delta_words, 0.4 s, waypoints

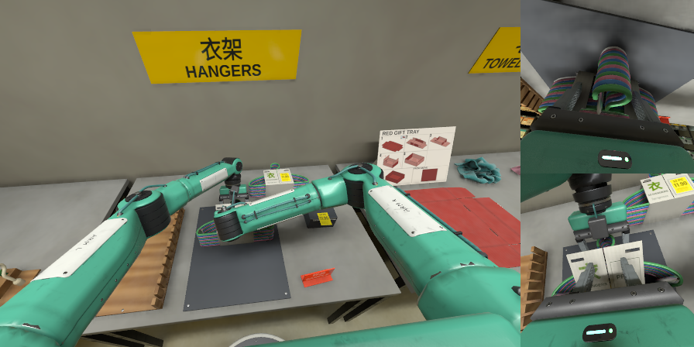R -100 600 427, -7 71 70, 100 1 9, 50. L -109 683 483, 5 87 -50, 100 0 10, 94. Base. Camera 743, 0 68 73, 100 0 0

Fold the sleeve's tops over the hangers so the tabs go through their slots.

R left 1 down 1 away 4 tipaway 0 L right 0 B500500500
